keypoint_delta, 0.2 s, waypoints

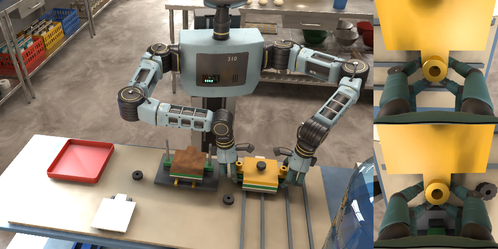R 144 863 833, 18 98 -5, -17 -2 -99, 32, tips 18 -23 132, 19 25 132, -19 8 127, -19 -8 127. L 338 864 800, -18 98 1, 17 2 98, 31, tips 18 23 130, 19 -24 131, -19 -8 126, -19 8 126. Base. Camera 897, -1 61 79, 100 1 0

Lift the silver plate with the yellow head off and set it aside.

R499502500503500516497500483t501491499i500508499m500518503r500482503 L500502500502500516497499485t500509501i500492500m500483504r500517504 B500500500
